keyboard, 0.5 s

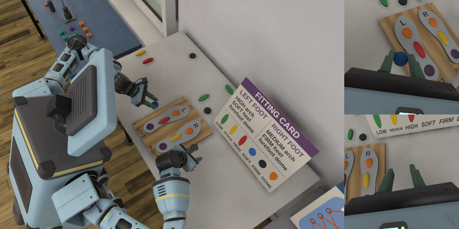R 72 1124 486, 53 73 43, 63 0 -78, 39. L -117 1162 783, 70 71 -8, -12 1 -99, 36. Base. Camera 1237, -2 85 52, 100 3 0

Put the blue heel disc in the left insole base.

L> a22 f17 s89 e16 x8
